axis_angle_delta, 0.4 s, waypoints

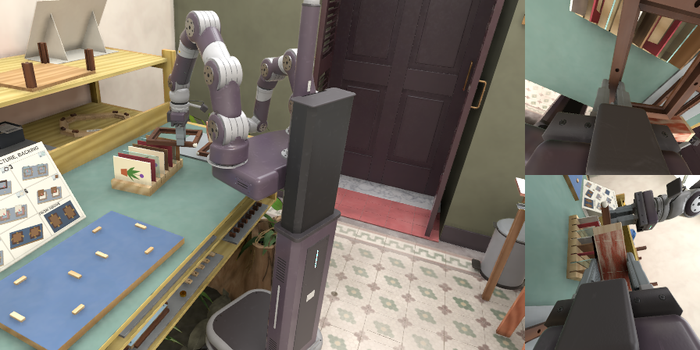R 399 -41 178, 17 99 1, 0 -1 100, 49. L 380 141 188, -1 0 -100, 67 -74 -1, 15. Base. Camera -789 947 786, 60 -65 -46, -71 -70 6

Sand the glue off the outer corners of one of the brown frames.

right position: 1.4 -1.0 0.0; rotation: 0.71 -0.43 0.55 0.5; gripper: 4.2
left position: 0.2 -5.3 0.0; rotation: 0.00 -0.01 1.00 42.0; gripper: 0.0
base: 0.0 0.0 0.0
